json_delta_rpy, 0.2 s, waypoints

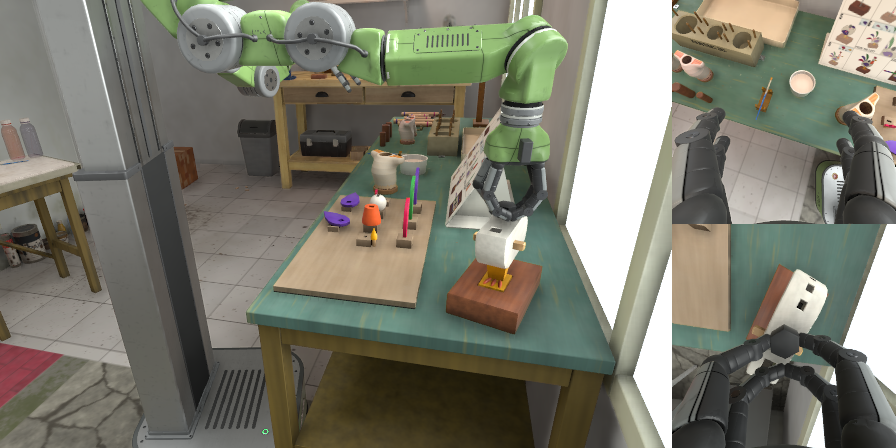R 659 -304 187, 0 4 -100, 100 -7 0, 23, tips 18 -18 146, 18 21 146, -18 5 140, -18 -4 141. L 409 551 300, 57 2 -82, 4 -100 0, 126, tips 18 74 147, 18 -74 147, -18 -74 147, -18 74 147. Base. Camera 399 -1003 490, -4 91 -41, 100 2 -4

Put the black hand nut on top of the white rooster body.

{"right": {"position": {"x": 0.5, "y": 0.5, "z": -2.7}, "rotation": {"roll": 0.0, "pitch": -0.1, "yaw": 0.0}, "grip": 0.06, "thumb": {"thumb_x": 0.2, "thumb_y": 35.2, "thumb_z": -19.8}, "index": {"index_x": 0.0, "index_y": -48.3, "index_z": -31.1}, "middle": {"middle_x": 0.0, "middle_y": -29.8, "middle_z": -20.4}, "ring": {"ring_x": 0.0, "ring_y": 30.0, "ring_z": -21.0}}, "left": {"position": {"x": -0.1, "y": 0.2, "z": -0.1}}, "base": {"forward": -0.2, "left": -0.1, "turn_left": 0.0}}
